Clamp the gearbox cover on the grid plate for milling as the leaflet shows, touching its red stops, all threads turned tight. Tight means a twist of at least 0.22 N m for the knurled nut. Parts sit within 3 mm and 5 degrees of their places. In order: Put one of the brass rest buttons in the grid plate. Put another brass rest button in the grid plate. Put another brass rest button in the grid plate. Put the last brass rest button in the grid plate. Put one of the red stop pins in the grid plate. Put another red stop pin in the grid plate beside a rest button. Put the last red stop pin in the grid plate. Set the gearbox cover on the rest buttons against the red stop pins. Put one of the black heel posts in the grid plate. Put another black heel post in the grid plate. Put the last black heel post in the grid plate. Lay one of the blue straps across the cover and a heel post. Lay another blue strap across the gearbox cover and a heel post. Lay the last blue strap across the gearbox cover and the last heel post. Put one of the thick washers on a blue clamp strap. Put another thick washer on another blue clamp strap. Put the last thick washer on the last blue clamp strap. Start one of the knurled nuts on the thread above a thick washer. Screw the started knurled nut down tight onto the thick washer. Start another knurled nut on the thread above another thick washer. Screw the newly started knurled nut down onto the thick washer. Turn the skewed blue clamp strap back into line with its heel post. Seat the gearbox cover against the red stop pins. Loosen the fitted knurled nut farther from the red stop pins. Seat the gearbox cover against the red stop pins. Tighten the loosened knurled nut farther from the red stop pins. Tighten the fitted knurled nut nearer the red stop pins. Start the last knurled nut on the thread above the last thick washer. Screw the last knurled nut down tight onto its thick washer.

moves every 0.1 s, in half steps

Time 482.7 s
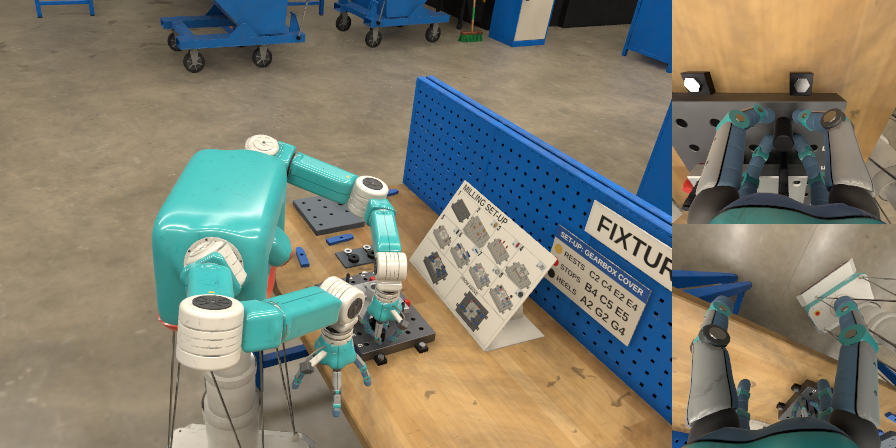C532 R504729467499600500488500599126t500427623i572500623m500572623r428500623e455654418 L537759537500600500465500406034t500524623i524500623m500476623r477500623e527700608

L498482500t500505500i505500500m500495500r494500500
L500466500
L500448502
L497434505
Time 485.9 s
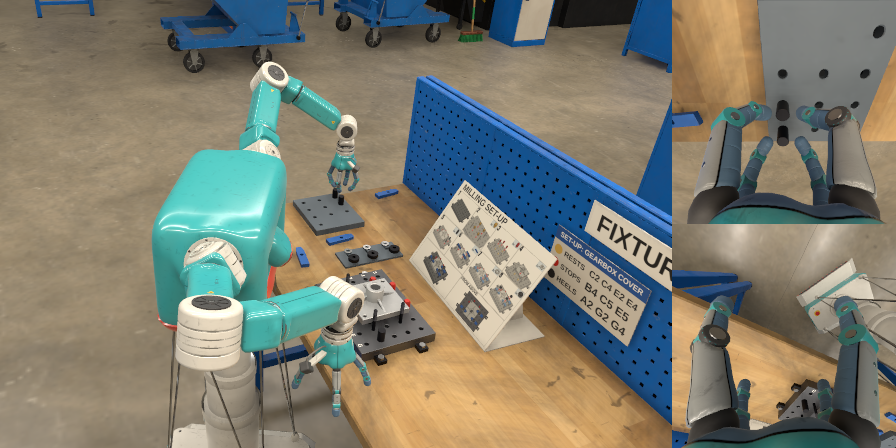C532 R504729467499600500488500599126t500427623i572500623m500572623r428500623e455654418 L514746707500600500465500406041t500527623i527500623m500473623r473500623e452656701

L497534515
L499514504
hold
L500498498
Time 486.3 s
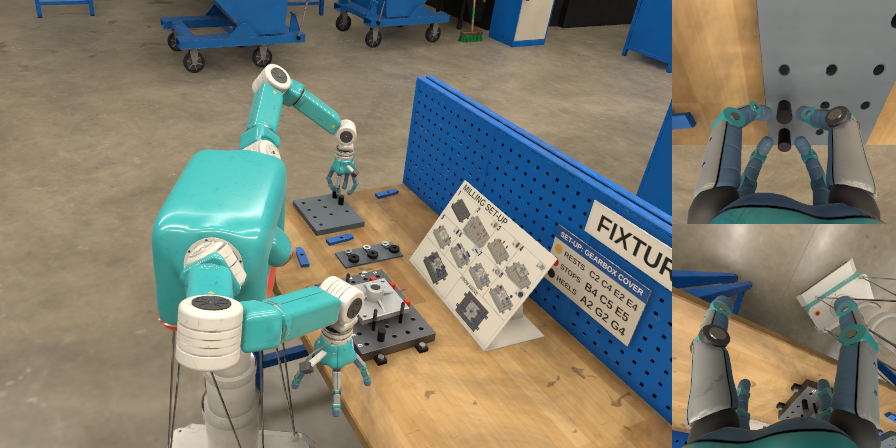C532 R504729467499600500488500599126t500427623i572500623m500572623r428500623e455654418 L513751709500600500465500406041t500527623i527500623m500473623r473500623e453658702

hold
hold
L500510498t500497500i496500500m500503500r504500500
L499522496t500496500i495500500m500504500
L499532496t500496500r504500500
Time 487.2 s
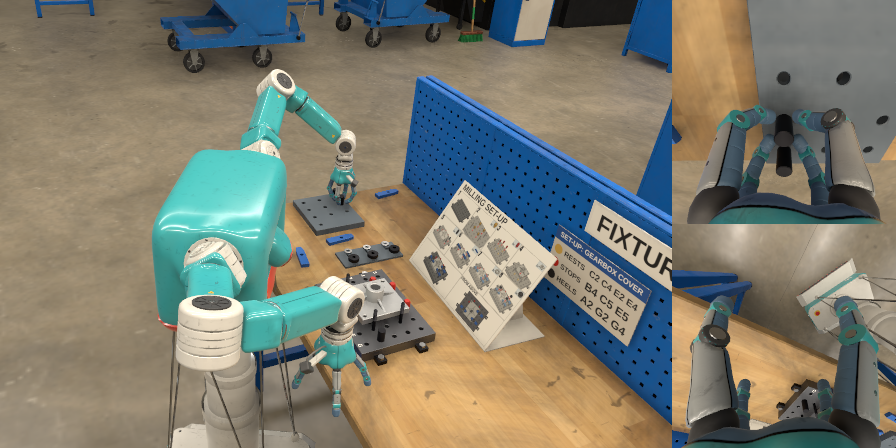C532 R504729467499600500488500599126t500427623i572500623m500572623r428500623e455654418 L513760709500600500465500406029t500521622i520500622m500479622r480500622e457662704

Lt500494498i492500497m500508497r508500497
Lt500491497i487500495m500512495r512500495
Lt500492496i488500495m500511495r512500495
Lt500505503i505500503m500494503r495500503
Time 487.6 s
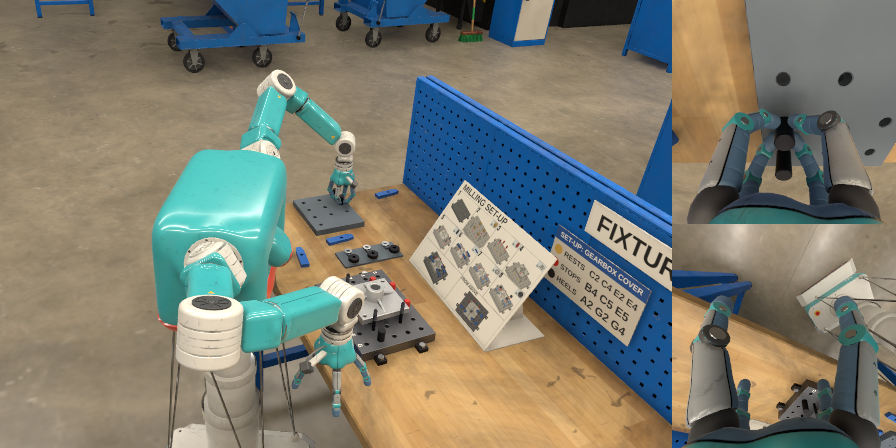C532 R504729467499600500488500599126t500427623i572500623m500572623r428500623e455654418 L513760709500600500465500406016t500515621i514500621m500486620r485500620e457663704

Lt500502501i499500500m500499501r501500500
Lt500497499i493500497m500506498r507500497
Lt500491496i487500493m500513494r513500494
Lr511500494
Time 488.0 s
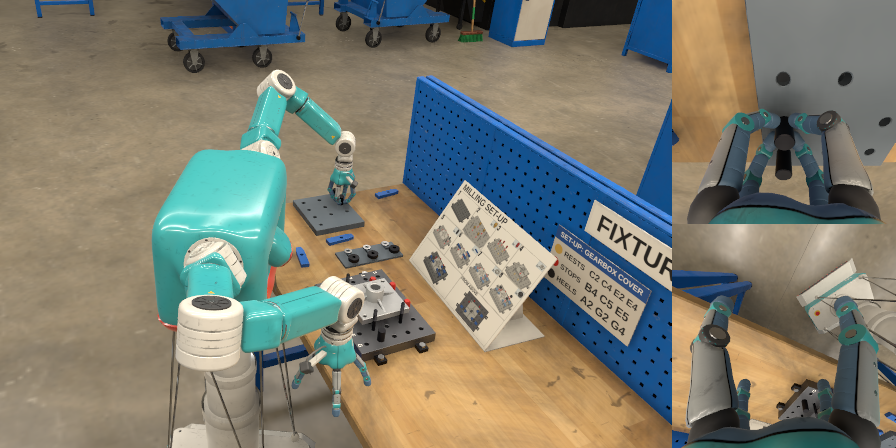C532 R504729467499600500488500599126t500427623i572500623m500572623r428500623e455654418 L513760709500600500465500406016t500516621i515500621m500486621r485500621e457663704

Lt500493497i488500494m500511495r512500494
hold
hold
L500490500
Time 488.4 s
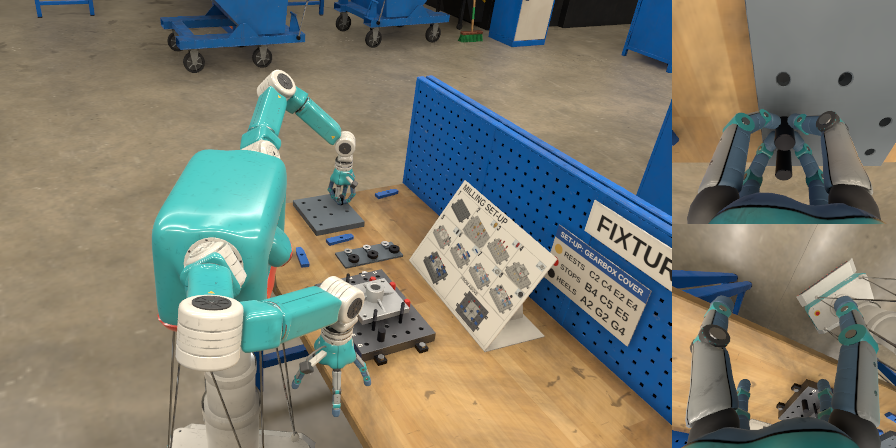C532 R504729467499600500488500599126t500427623i572500623m500572623r428500623e455654418 L513760709500600500465500406015t500515621i514500621m500486621r486500621e457663704

L500482500
L500466498
L501450494
L503426479
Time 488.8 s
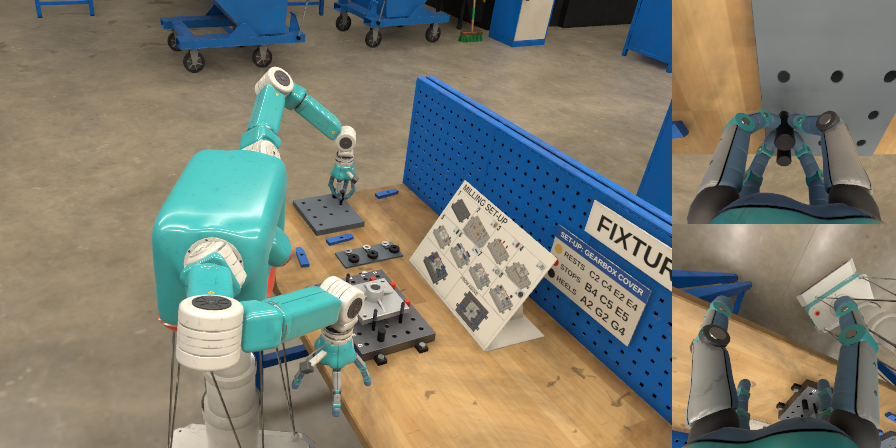C532 R504729467499600500488500599126t500427623i572500623m500572623r428500623e455654418 L514754708500600500465500406015t500515621i514500621m500486621r486500621e455659703

L511410457
L518414428
L525430404
L527456387
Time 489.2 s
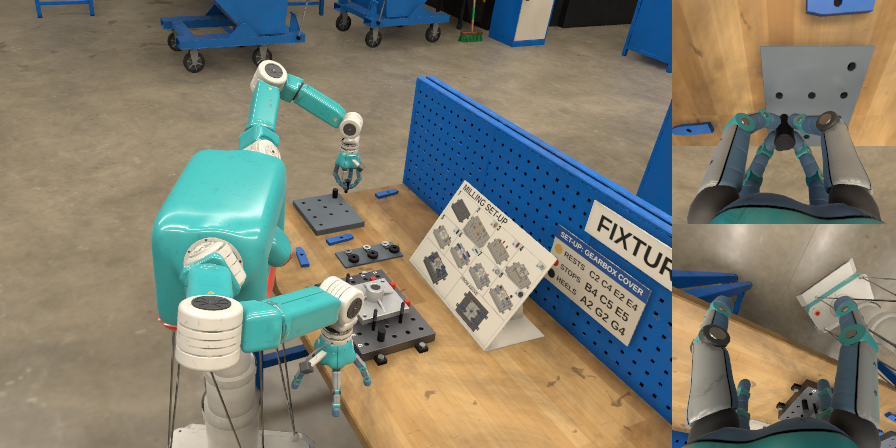C532 R504729467499600500488500599126t500427623i572500623m500572623r428500623e455654418 L517737694500600501465501406015t500515621i514500621m500486621r486500621e452655701

L530478380
L531492376
L531498374
L531498374e595562501
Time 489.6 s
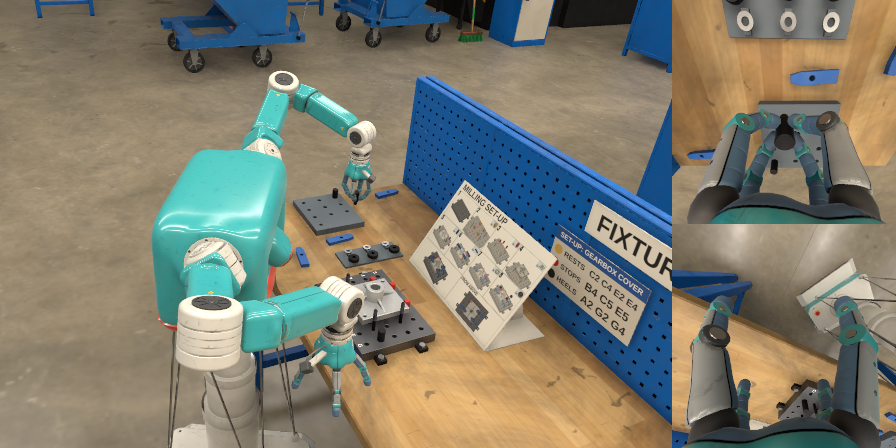C532 R504729467499600500488500599126t500427623i572500623m500572623r428500623e455654418 L524735667500600501464501407015t500515621i514500621m500486621r486500621e464665703

L531498374
L531496374
L529498374498498500500
L531496374
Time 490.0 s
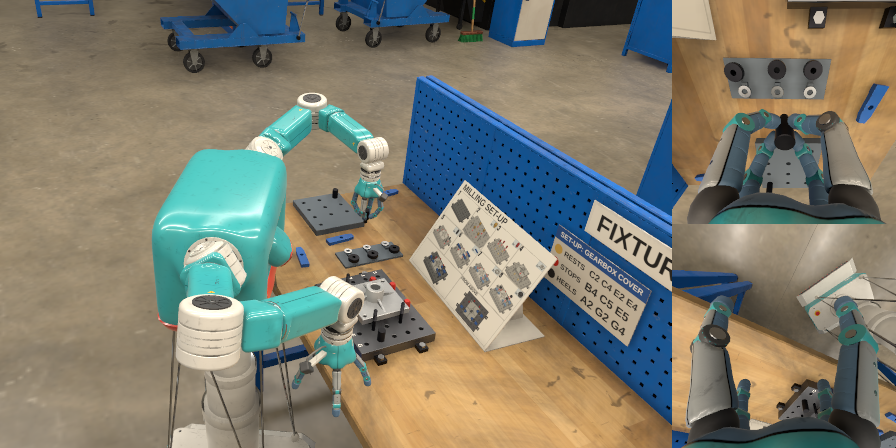C532 R504729467499600500488500599126t500427623i572500623m500572623r428500623e455654418 L531735640500600501465501406015t500515621i514500621m500486621r486500621e488678698

L531498374
L529498374
L529498374
L529496376e585516398
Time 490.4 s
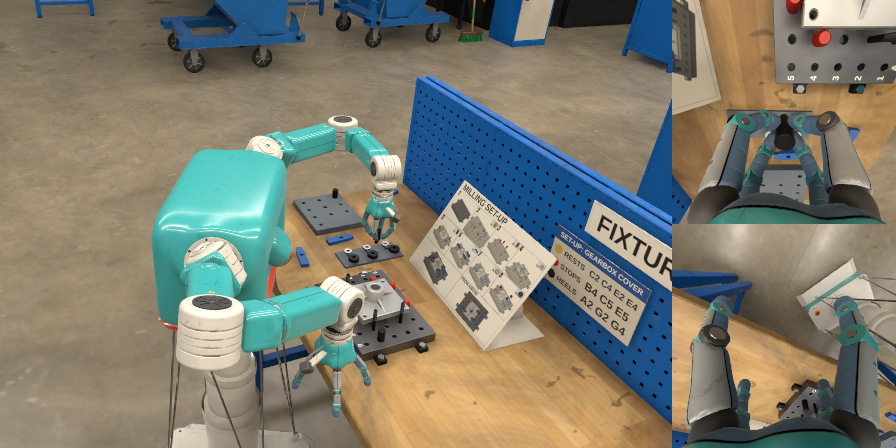C532 R504729467499600500488500599126t500427623i572500623m500572623r428500623e455654418 L538735613500600501465500406015t500515621i514500621m500486621r486500621e512687680

L529498376e574510393
L527498377e564508385
L529498374
L529496374
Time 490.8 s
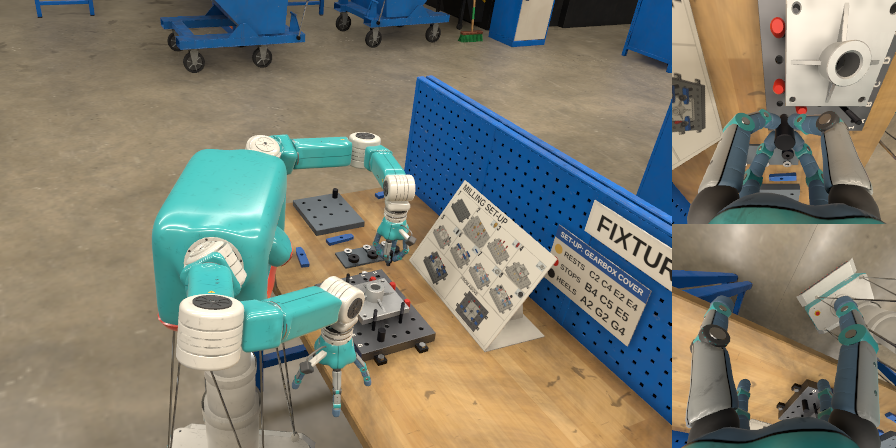C532 R504729467499600500488500599126t500427623i572500623m500572623r428500623e455654418 L545735586500600501465500406015t500515621i514500621m500486621r486500621e526689655

L529496374
L527496377
L528498381
L524506398
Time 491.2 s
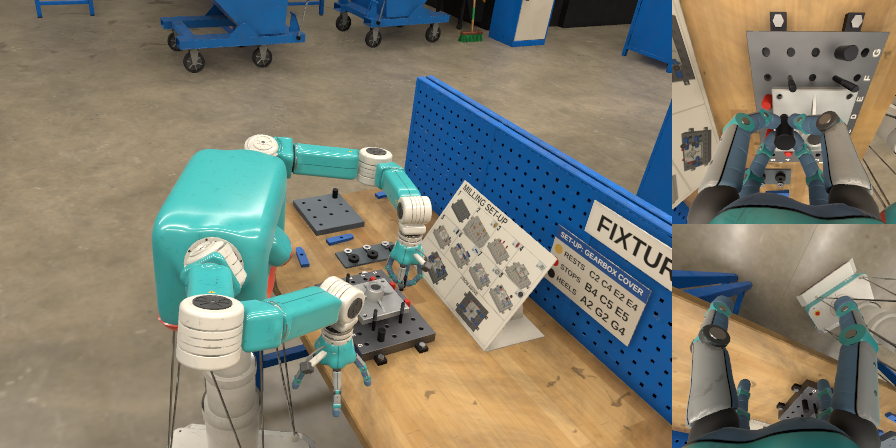C532 R504729467499600500488500599126t500427623i572500623m500572623r428500623e455654418 L551735560499600501465500406015t500515621i514500621m500486621r486500621e531688628

L519520420
L514548444
L508572463
L504570483
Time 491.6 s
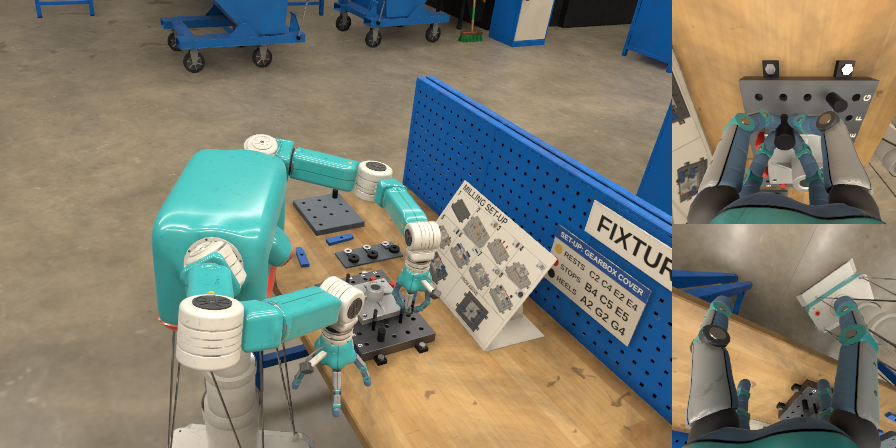C532 R504729467499600500488500599126t500427623i572500623m500572623r428500623e455654418 L555745546500600501465500406015t500515621i514500621m500486621r486500621e529692613

L501548494
L498522498
L498504500
hold
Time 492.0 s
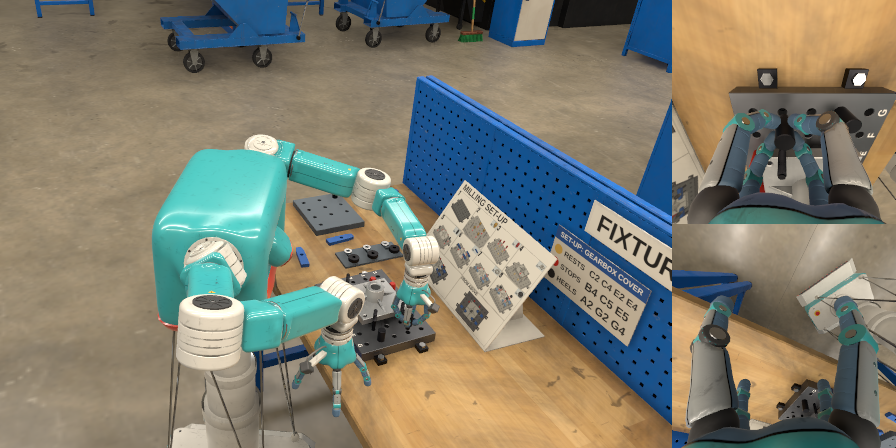C532 R504729467499600500488500599126t500427623i572500623m500572623r428500623e455654418 L555752545500600500465500406015t500515621i514500621m500486621r486500621e529696612

hold
hold
hold
L500502500
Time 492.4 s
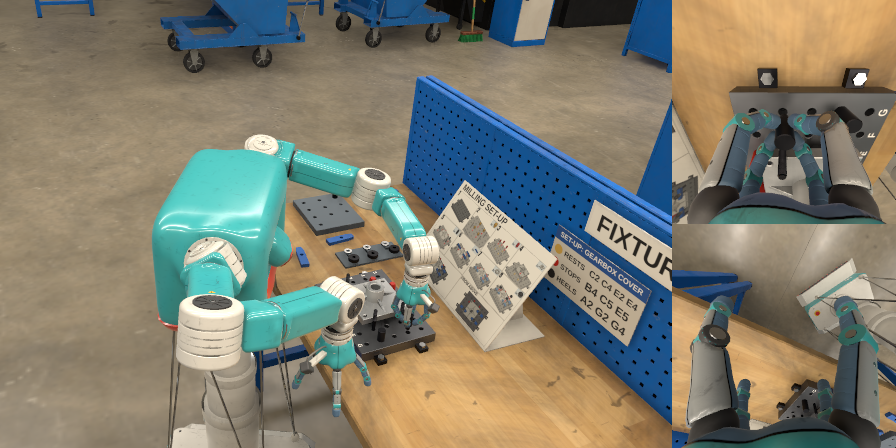C532 R504729467499600500488500599126t500427623i572500623m500572623r428500623e455654418 L555752545500600500465500406015t500515621i514500621m500486621r486500621e529696612

L502508502
L502510502
L500510500
L498512498
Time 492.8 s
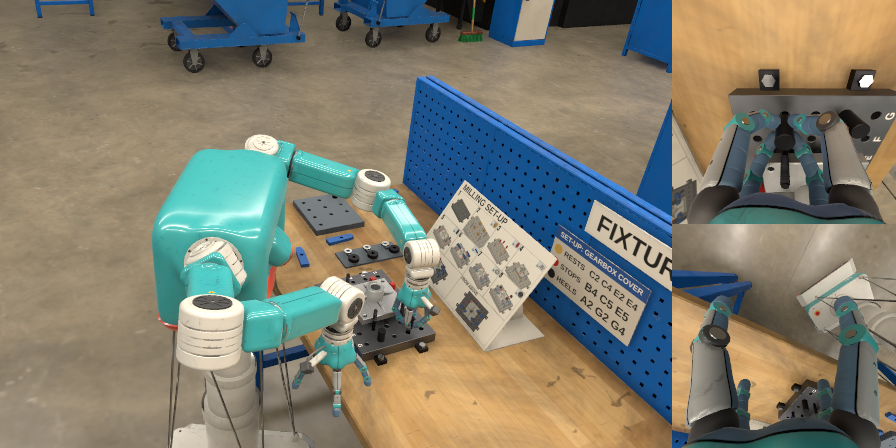C532 R504729467499600500488500599126t500427623i572500623m500572623r428500623e455654418 L556755545500600500465500406015t500515621i514500621m500486621r486500621e528697612

L498514500
L498514500
L498512500
L498506500
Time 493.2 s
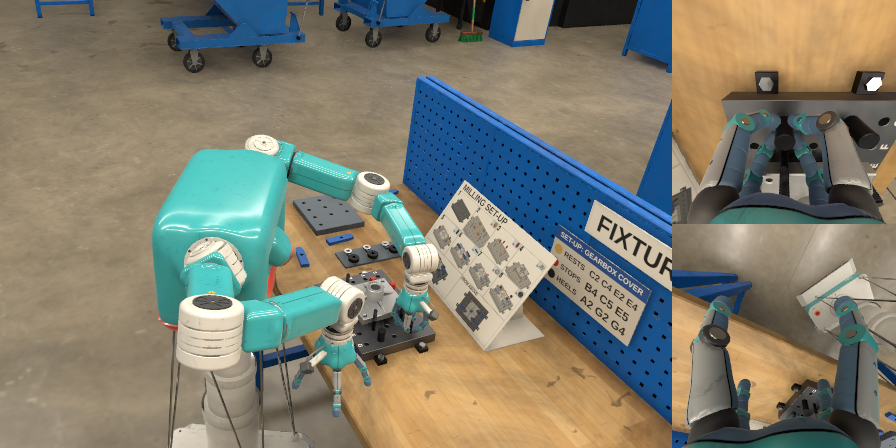C532 R504729467499600500488500599126t500427623i572500623m500572623r428500623e455654418 L556758545500600500465500406015t500515621i514500621m500486621r486500621e528699612

hold
hold
Lt500496498i494500497m500505497r506500497
Lt500499500i499500500m500501500r501500500
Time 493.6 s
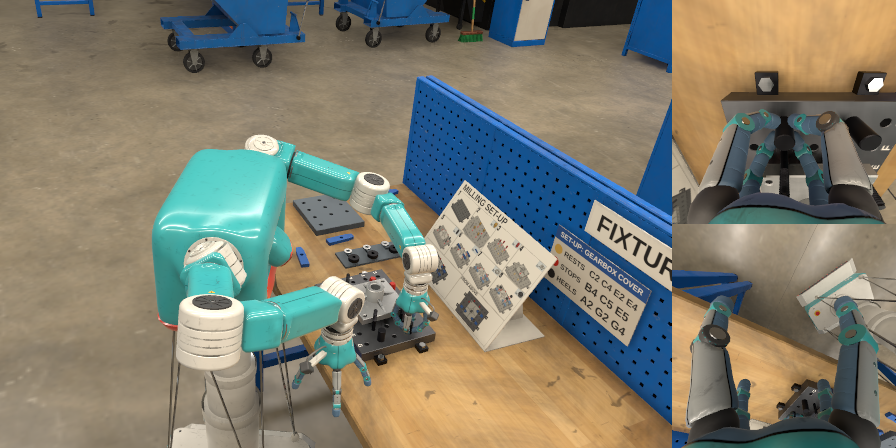C532 R504729467499600500488500599126t500427623i572500623m500572623r428500623e455654418 L556759545500600500465500406016t500515621i514500621m500486621r486500621e528699612

Lt500502500i501500500m500499500r498500500
L500498500t500503500i503500500m500497500r497500500
Lt500504500i504500500m500496500r496500500
L498496500t500508501i509500501m500491501r492500501
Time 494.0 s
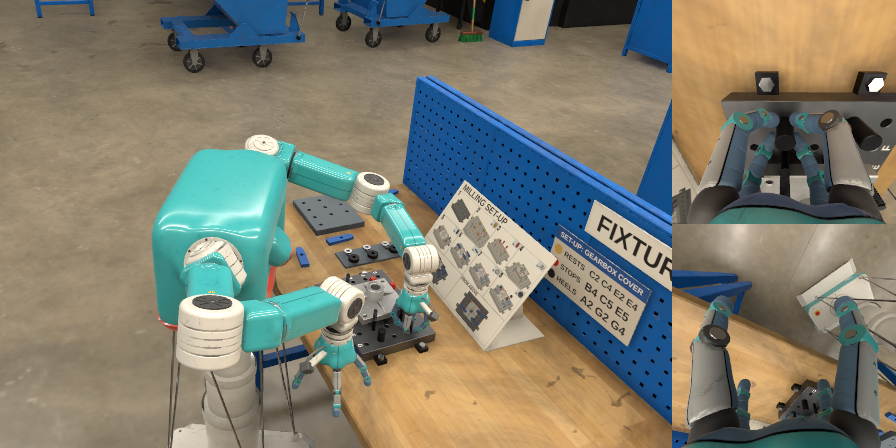C532 R504729467499600500488500599126t500427623i572500623m500572623r428500623e455654418 L556759545500600500465500406020t500518621i516500621m500484621r483500621e528699612

L498494500t500508501i509500501m500491501r492500501
L498490500m500492501r493500501
L500474500t500504501i505500501m500495501r495500501
L500458500m500497501r497500501
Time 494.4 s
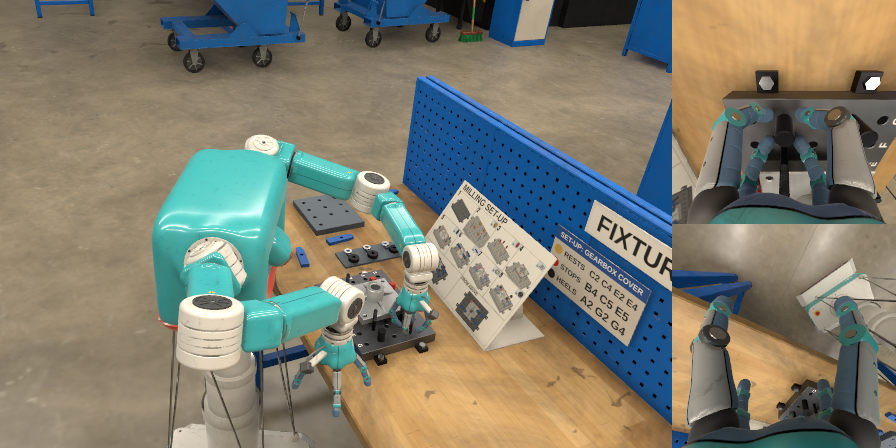C532 R504729467499600500488500599126t500427623i572500623m500572623r428500623e455654418 L556756545500600500465500406038t500526623i525500622m500475622r475500622e528698612

L498444502m500498501
L495434507
L492432520
L489440540
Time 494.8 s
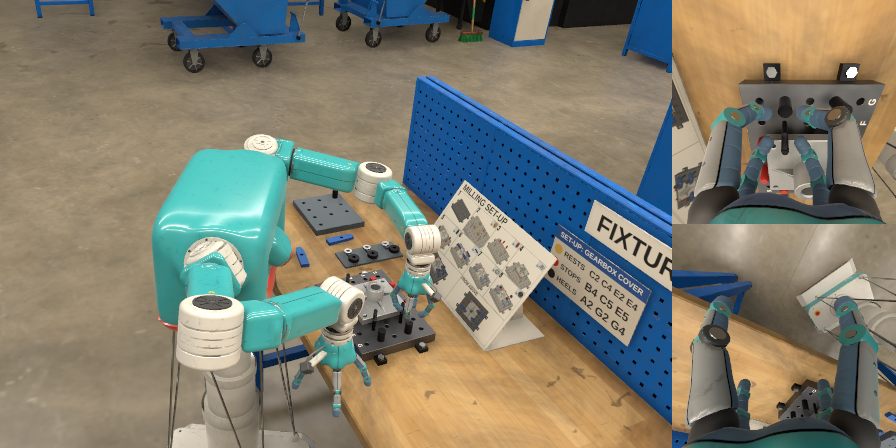C532 R504729467499600500488500599126t500427623i572500623m500572623r428500623e455654418 L555744547500600500465500406040t500527623i527500623m500473623r473500623e530691615

L481462568
L474484594e505508601
L469496614
L467498623
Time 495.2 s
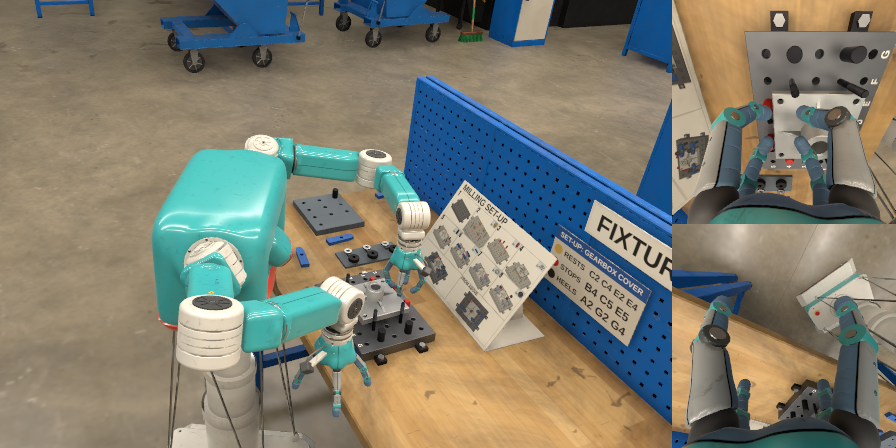C532 R504729467499600500488500599126t500427623i572500623m500572623r428500623e455654418 L551739563500600500465500406040t500527623i527500623m500473623r473500623e531691636

L465498625
L465498625
L467498625
L467498625
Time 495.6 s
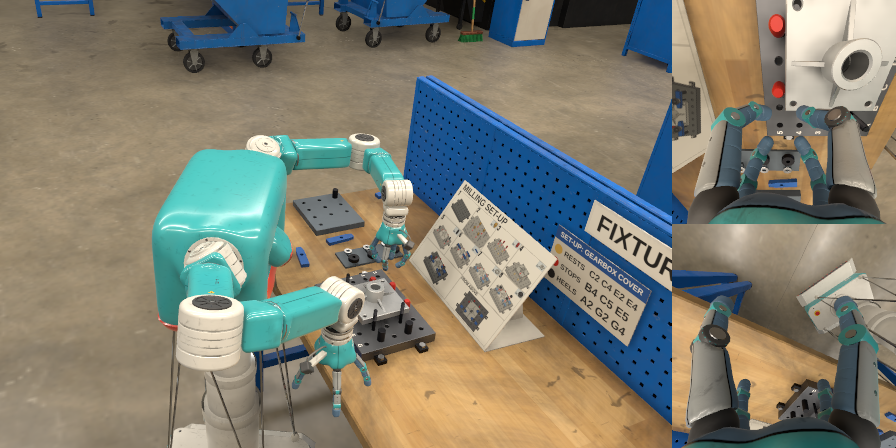C532 R504729467499600500488500599126t500427623i572500623m500572623r428500623e455654418 L543739593501600500465500406040t500527623i527500623m500473623r473500623e523691663

L465496625
L465498625
L466498627
L466498627
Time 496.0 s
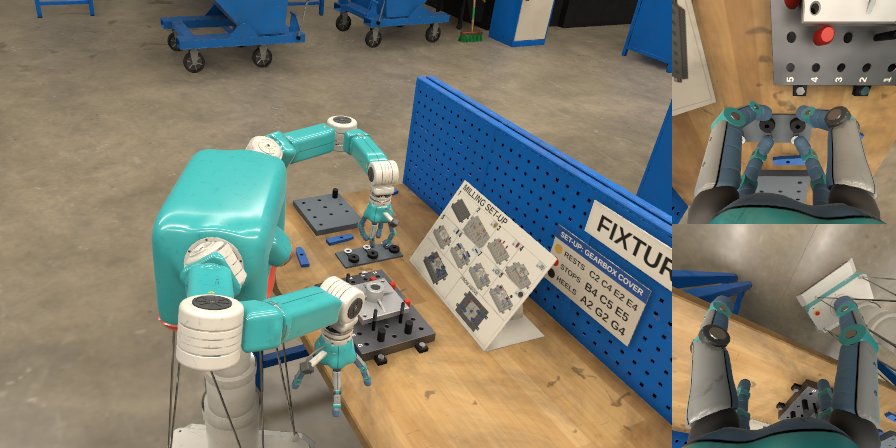C532 R504729467499600500488500599126t500427623i572500623m500572623r428500623e455654418 L535739620500600500465500406040t500527623i527500623m500473623r473500623e506687686

L466496627
L467496625
L467498625
L465498625
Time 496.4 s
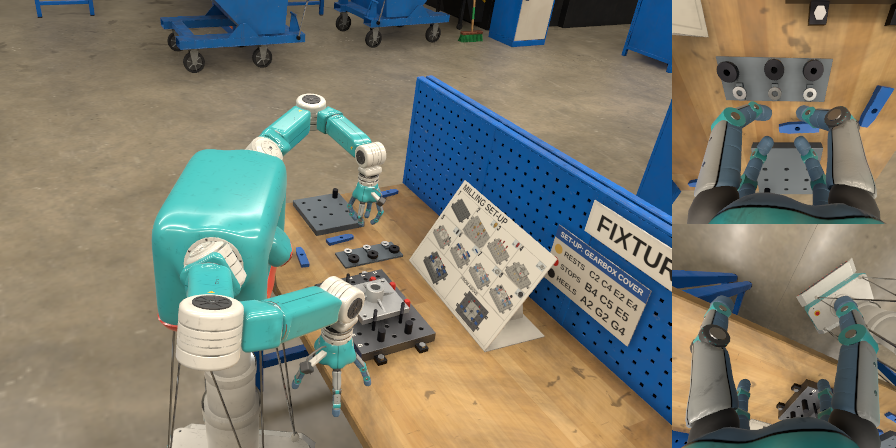C532 R504729467499600500488500599126t500427623i572500623m500572623r428500623e455654418 L528739648500600500465500406040t500527623i527500623m500473623r473500623e481676701

L466496627
L466496627
L466498627
L467498626
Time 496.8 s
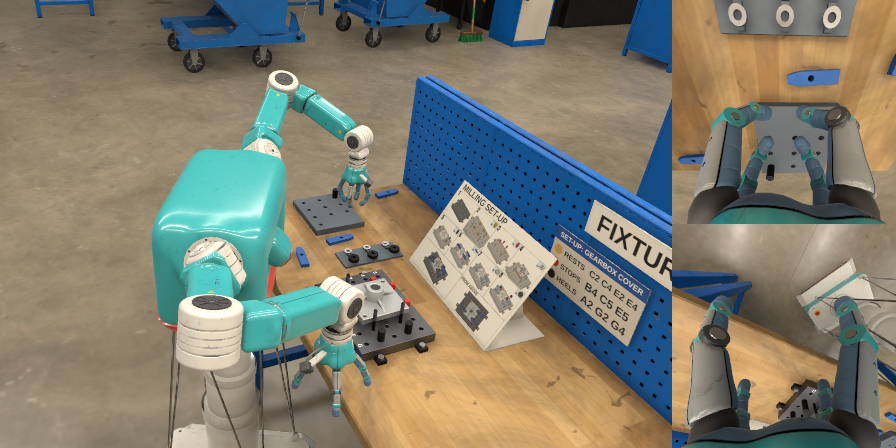C532 R504729467499600500488500599126t500427623i572500623m500572623r428500623e455654418 L520739675500600500465500406040t500527623i527500623m500473623r473500623e459661703

L466498627
L465498625502502500500e454468488
L465500625
L468506620
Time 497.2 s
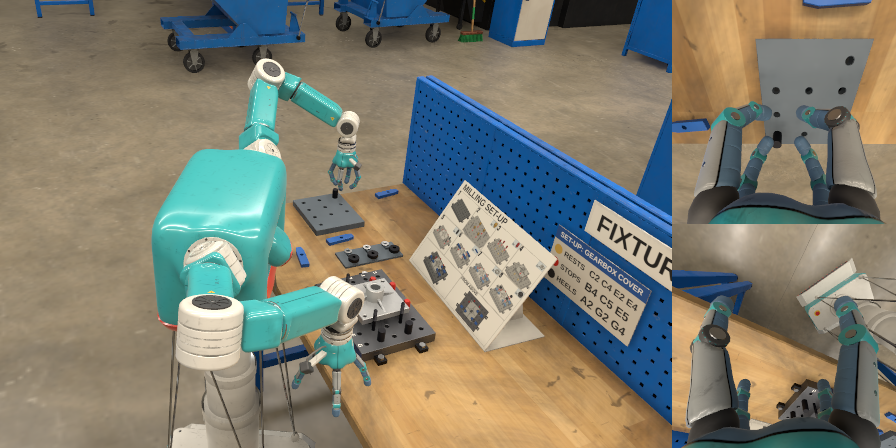C532 R504729467499600500488500599126t500427623i572500623m500572623r428500623e455654418 L513739702500600500465500406040t500527623i527500623m500473623r473500623e449653700

L471526605
L476546583
L485552551
L493542524
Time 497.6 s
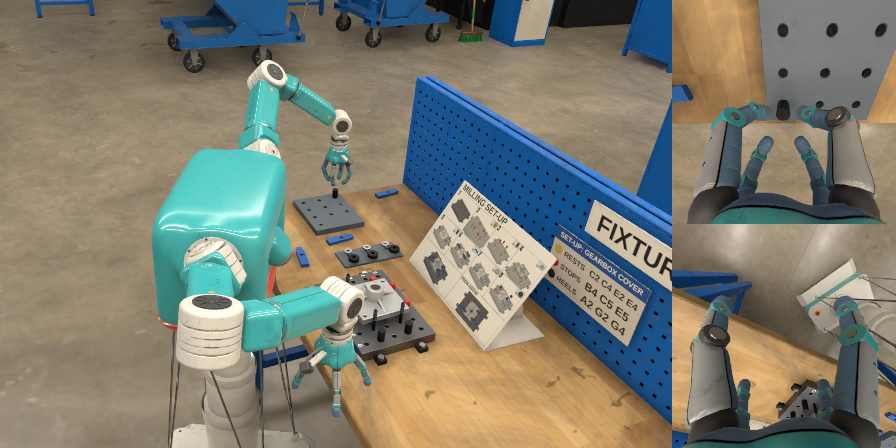C532 R504729467499600500488500599126t500427623i572500623m500572623r428500623e455654418 L508747720500600500465500406040t500527623i527500623m500473623r473500623e450655701

L497522507
L498506500
hold
hold
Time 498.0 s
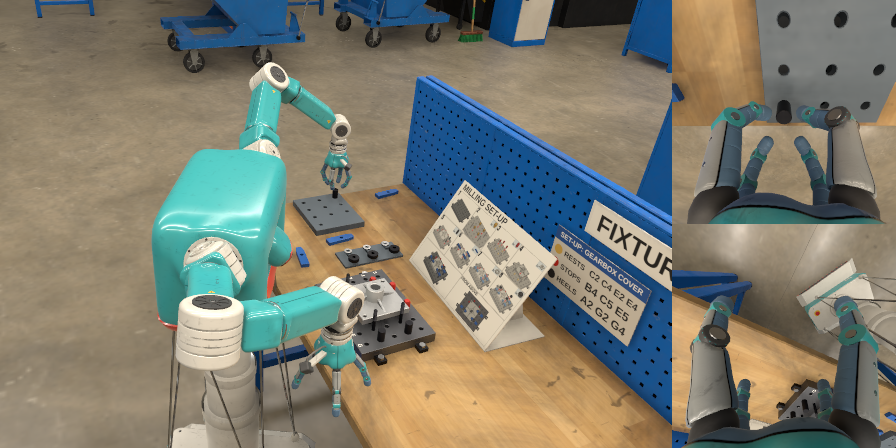C532 R504729467499600500488500599126t500427623i572500623m500572623r428500623e455654418 L508751721500600500465500406040t500527623i527500623m500473623r473500623e451657702

L501508496t500496500i496500500m500504500r503500500
L501520496t500495500i495500500r504500500
L499532496t500495500m500505500r504500500
L500536500t500496500i496500500m500504500r504500500
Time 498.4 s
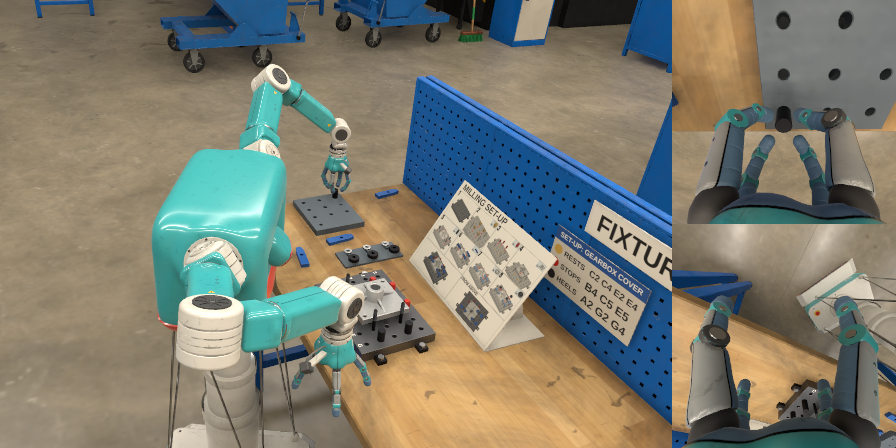C532 R504729467499600500488500599126t500427623i572500623m500572623r428500623e455654418 L508755720500600500465500406033t500523623i523500623m500476623r476500623e453658702

L500532500t500495498i494500498m500507498r506500498
L500522500t500499500i499500500m500502500r502500500
L498510498
Li501500501
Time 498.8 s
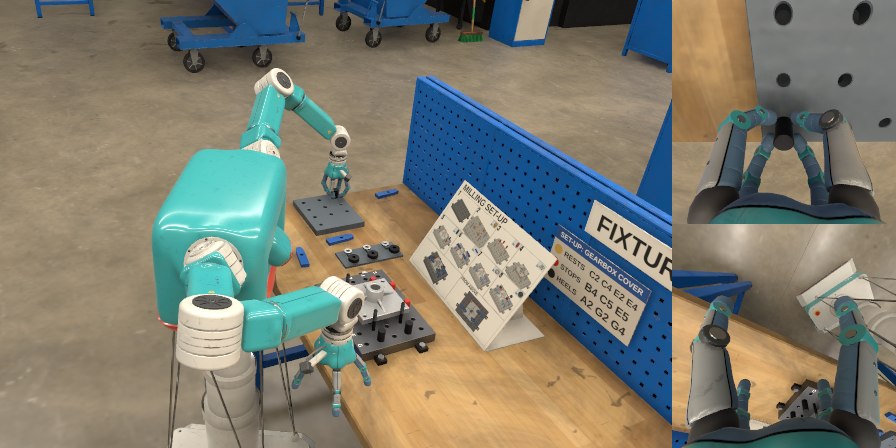C532 R504729467499600500488500599126t500427623i572500623m500572623r428500623e455654418 L508761720500600500465500406026t500520623i520500623m500480623r480500622e455661703

hold
hold
Lt500495500i495500500m500504500r504500500
hold
Lt500495500i495500500m500505500r504500500
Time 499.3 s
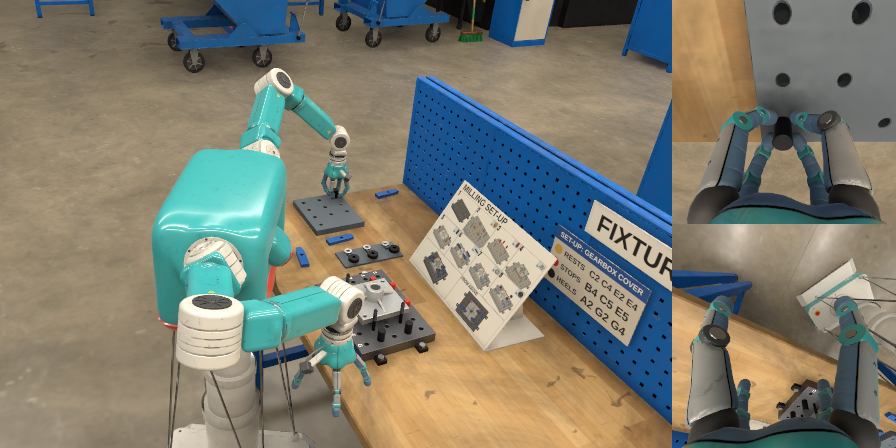C532 R504729467499600500488500599126t500427623i572500623m500572623r428500623e455654418 L508760720500600500465500406022t500517623i518500623m500482623r481500623e455661703

Lt500495500i495500500m500505500r504500500
Lt500495500i495500500m500505500r504500500
Lt500498500i499500500m500500499r504500500
Lt500500499m500500499r505500500
Lt500495498i493500497m500507497r504500498
Lt500491495i486500493m500514494r510500494
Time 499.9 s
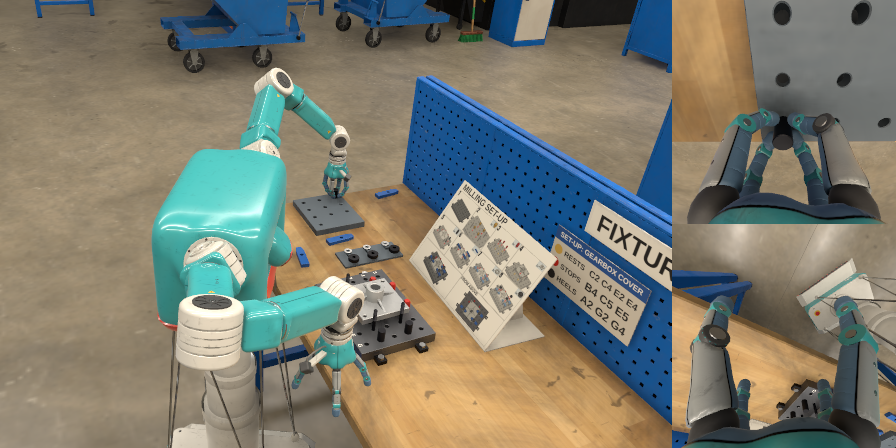C532 R504729467499600500488500599126t500427623i572500623m500572623r428500623e455654418 L508760720500600500465500406018t500515623i516500624m500484623r485500624e455661703

Lt500490496i485500493m500515494r511500494
hold
Lt500491496m500513494r510500495
hold
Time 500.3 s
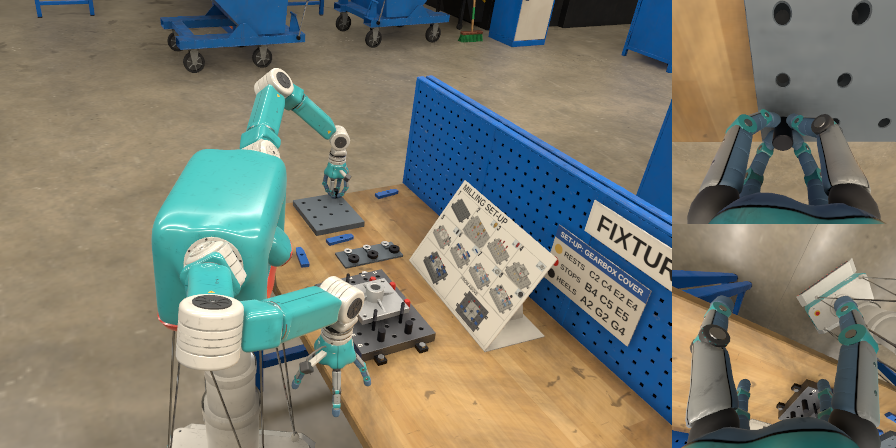C532 R504729467499600500488500599126t500427623i572500623m500572623r428500623e455654418 L508760720500600500465500406015t500513623i515500623m500485623r486500623e455661703

hold
L500490500
L500482500
L502468498
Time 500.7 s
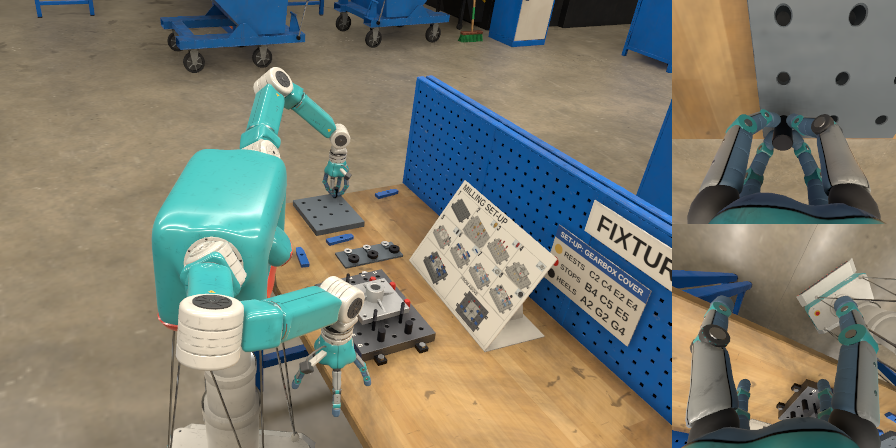C532 R504729467499600500488500599126t500427623i572500623m500572623r428500623e455654418 L508758720500600500465500406015t500513623i515500624m500485623r486500623e454660703

L502456491
L508448465t500491495i486500493m501514493r511500494
L516448435t500490495i484500492m501516492r513500493
L524460406t500488494i483500491m501517491r514500492
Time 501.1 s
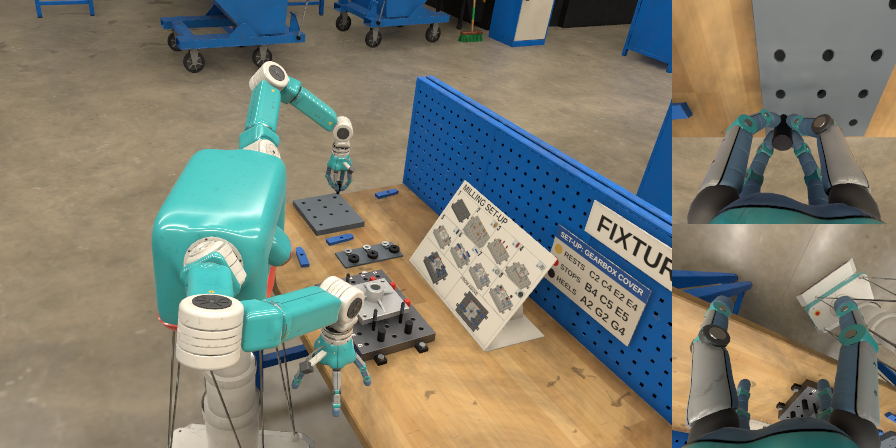C532 R504729467499600500488500599126t500427623i572500623m500572623r428500623e455654418 L511748710500600500465501406015t500513623i514500623m500485623r486500622e451656701

L527474387i482500490m501518490r515500492
L530486378m501518490
L527494377m501518491
L523496376m501518491
